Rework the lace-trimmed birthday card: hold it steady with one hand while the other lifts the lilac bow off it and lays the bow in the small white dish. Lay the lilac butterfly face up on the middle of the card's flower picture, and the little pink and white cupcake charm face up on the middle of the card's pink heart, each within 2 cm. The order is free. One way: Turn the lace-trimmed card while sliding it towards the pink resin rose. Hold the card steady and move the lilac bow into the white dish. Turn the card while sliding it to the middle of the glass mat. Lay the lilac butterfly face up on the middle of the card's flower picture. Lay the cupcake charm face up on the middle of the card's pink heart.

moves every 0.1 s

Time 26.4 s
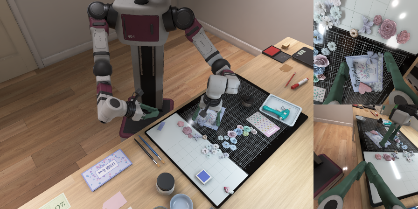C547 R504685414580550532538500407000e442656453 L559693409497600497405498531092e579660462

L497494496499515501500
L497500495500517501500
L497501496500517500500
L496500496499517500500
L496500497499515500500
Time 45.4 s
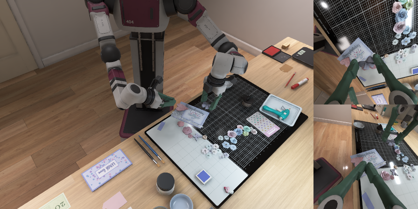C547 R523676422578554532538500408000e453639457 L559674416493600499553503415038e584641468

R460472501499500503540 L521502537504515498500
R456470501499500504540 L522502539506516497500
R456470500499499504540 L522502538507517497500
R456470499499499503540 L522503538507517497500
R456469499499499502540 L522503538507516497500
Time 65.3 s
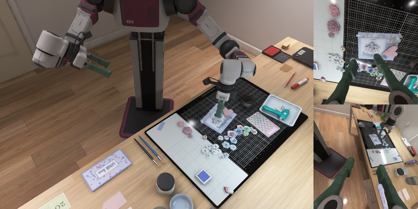C547 R457631421577562513525488404060e406637458 L572677408502600492537506593039e586639468

L500487480493483500464
L499488481492483500500
L499488481492483500500
L499488480492484501500
L499488480492484502500
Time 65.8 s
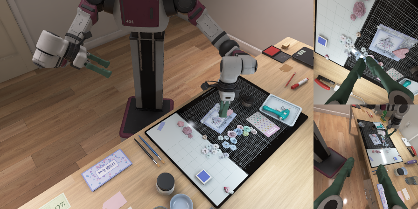C547 R457631421577562513525488404060e406637458 L571671397505598479506520598003e584636463

L499488481492484502500
L499488481492484502500
L499488481492484503500
L499487480492484504500
L499488480492484504500
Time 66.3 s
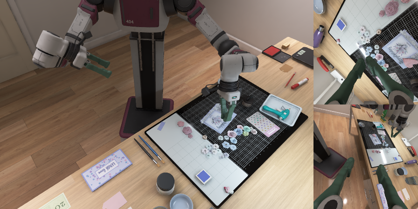C547 R457631421577562513525488404060e406637458 L571664386508594467474534590003e581633458

L498488481491484504500
L499488481491485504500
L499488481492485504500
L499487481491485505500
L499488481491485506500
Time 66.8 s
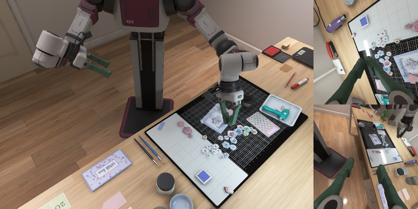C547 R457631421577562513525488404060e406637458 L570658376511589456448543574003e578631454

L499488480491485506500
L499488480491486506500
L499487481490486506500
L499488481490486507500
L499488481491487508500
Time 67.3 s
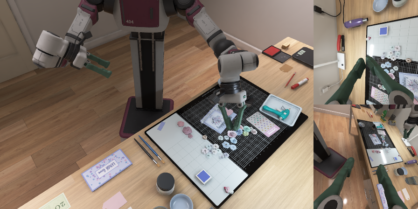C547 R457631421577562513525488404060e406637458 L570651364514582444423545545003e574628450

L500488481491487508500
L499487481490487508500
L499487481490487508500
L499488481490487509500
L499488480490488509500
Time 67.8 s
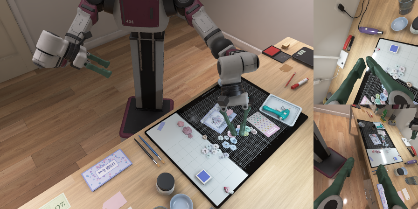C547 R457631421577562513525488404060e406637458 L569644353517573434408536516003e570624446

L499488480490488509500
L499488481490488510500
L499487481490489510500
L499487481490489510500
L499488481490489511500
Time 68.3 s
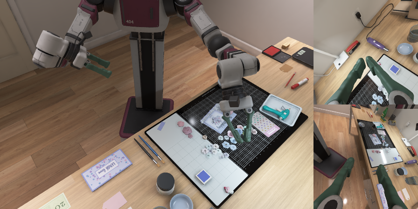C547 R458631421577562513525488404060e406637458 L569637342520563425402518490003e565619441

L499488481490490511500
L499488482490491510500
L499489484491492509500
L499494491494495506500
hold
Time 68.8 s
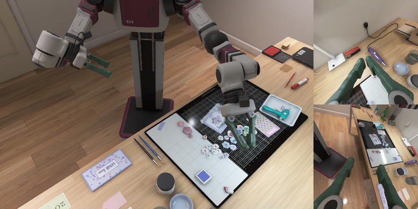C547 R457632421577562513525488404060e406637458 L568632334521555419403500475003e561612438

hold
hold
R500501500 L500501500
R500504500e500505500 L500504500e500503500
R500510500e500510500 L500509500e500509500
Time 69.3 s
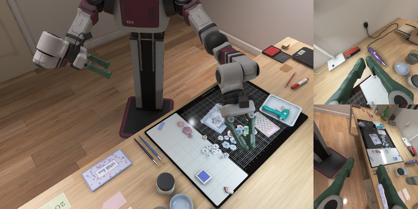C547 R457633421577562513525488404060e406638458 L569634334521555419403500475003e561613438

R500514500e500515500 L500514500e500514500
R500518500e500519500 L500518500e500518500
R500522500e500522501 L500523500e500521500
R500525500e500523502 L500525500e500522500
R500522500e500522501 L500522500e500520500
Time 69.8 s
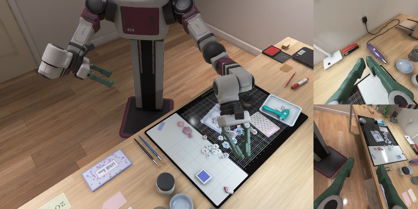C547 R458645421577562513525488404060e406648458 L569646334521555419403500475003e561624438

R500519500e500520500 L500519500e500519500
R500519500e500519500 L500518500e500519500
R500520500e500520500 L500519501e500520500
R500519500e500519500 L500519501e500520500
R500518500e499519500 L500518500e500518500
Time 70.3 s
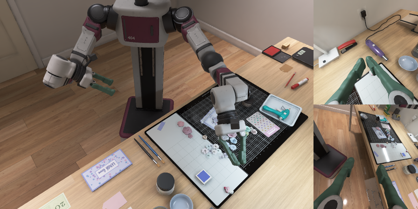C547 R458656421577562513525488404060e406659458 L569656334521555419403500475003e561635438

R500519501e500519500 L500519500e500518500
R500517501e499518500 L500517500e500518500
R500518500e500519500 L500518500e500519500
R500520500e500520500 L500520500e500520500
R500519500e500519500 L500520500e500520500
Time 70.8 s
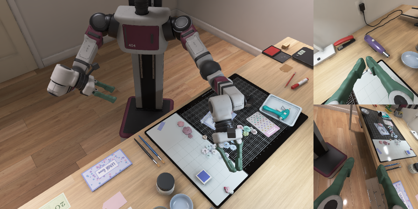C547 R458667421577562513525488404060e406670458 L569667334521555419403500475003e561646438

R500518500e500519500 L500519500e500519500
R500519500e500519500 L500519501e500519500
R500518500e500518500 L500517501e500518500
R500517500e499518500 L500517500e500517500
R500518500e499519500 L500518500e500518500
